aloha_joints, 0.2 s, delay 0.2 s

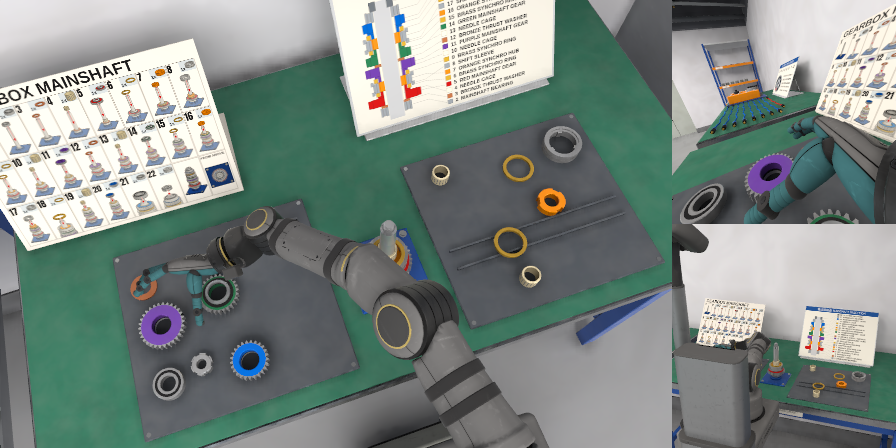R joints -4 81 38 49 42 53 -47, 517 390 57, -59 63 -51, 67 73 11, 81, tips 13 -20 99, 17 98 99, 3 99 100. Torso joints 508. Base. Camera 151 165 983, 41 -9 -91, -31 -95 -5
[-0.077, 1.416, 0.670, 0.850, 0.731, 0.921, -0.812, 1.00, 0.013, -0.020, 0.099, 0.017, 0.098, 0.099, 0.003, 0.099, 0.100, 0.508, 0.000, 0.000, 0.000]

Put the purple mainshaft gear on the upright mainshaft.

[-0.098, 1.463, 0.685, 0.873, 0.752, 0.844, -0.844, 1.00, 0.013, -0.018, 0.099, 0.018, 0.096, 0.100, 0.003, 0.096, 0.102, 0.508, 0.000, 0.000, 0.000]
